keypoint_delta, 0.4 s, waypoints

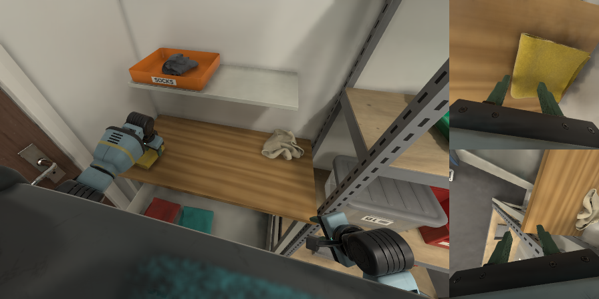R 277 549 189, -1 87 49, -29 -47 83, 48. L -322 601 551, -13 96 25, -92 -21 33, 53. Base. Head 15 47. Camera 1443, 0 73 68, 100 0 0

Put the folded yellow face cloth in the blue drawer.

L500520500
